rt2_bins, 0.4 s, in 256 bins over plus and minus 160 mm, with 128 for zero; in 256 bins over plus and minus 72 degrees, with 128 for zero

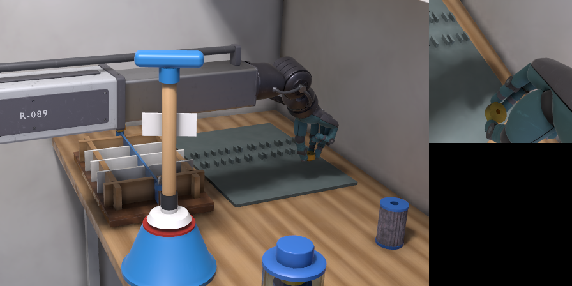R 858 195 81, 0 0 -100, 88 47 0, 20, tips 15 31 122, 24 67 123, 6 66 122, -8 29 70, -16 30 60. Base. Camera 180 -1125 683, 30 88 -37, 95 -32 2

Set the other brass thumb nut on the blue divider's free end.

0 66 114 152 128 128 124 241 128 128 128 128 128 128 128 128 128 128 128 125 127 129 126 128 128 128
